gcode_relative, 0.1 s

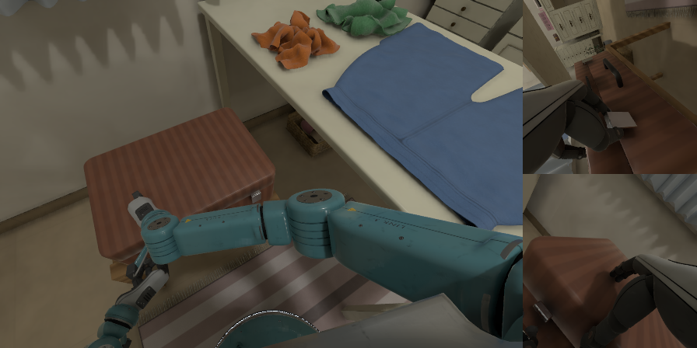R 521 222 557, 24 15 -96, 83 48 28, 96, tips 15 -14 121, 22 106 124, 4 107 125. L 432 249 499, 87 26 -42, -29 96 0, 4, tips 17 -33 122, 16 -58 123, 7 -45 63. Base. Head -14 58. Camera 242 -17 1124, 51 -13 -85, -24 -97 0

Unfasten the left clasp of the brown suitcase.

T1 G91 G1 X0.0 Y0.0 Z0.0 A0.0 B0.0 C0.0 S90.3
T2 G91 G1 X-1.6 Y-0.1 Z-1.1 A0.0 B0.0 C0.0 S0.0
